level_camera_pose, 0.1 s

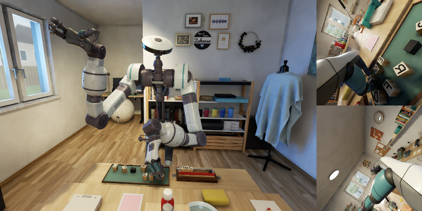R -352 -165 723, 47 -16 -87, -88 -12 -46, 119, tips 21 -14 152, 30 130 154, 6 130 155. L 17 525 717, 43 89 -15, 23 5 97, 13, tips 22 -35 153, 23 -82 155, 8 -54 93. Base. Camera 546, 0 22 97, 100 -1 0
R412459431547484413412488454119t500500500i500500500m500500500 L504631429543589485523505597013t500500500i500500500m500500500 B500500500

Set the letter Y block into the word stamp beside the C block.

L504631429543589484524506597010t500497500i500503500
